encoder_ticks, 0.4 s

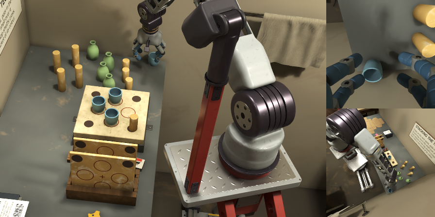R joints -12 57 88 -15 26 -44, 888 109 854, 19 -8 -98, 36 93 0, 51, tips 18 -34 147, 18 34 147, -18 34 147, -18 -33 147. Torso joints 511. Base. Camera -536 567 2054, 66 -26 -70, -27 -96 9
1914,2702,3045,1874,2339,1549,51,18,-34,147,18,34,147,-18,34,147,-18,-33,147,511,0,0,2048

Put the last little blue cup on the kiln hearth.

1956,2760,2962,1852,2331,1503,52,18,-33,147,18,34,147,-18,34,147,-18,-33,147,511,0,0,2048
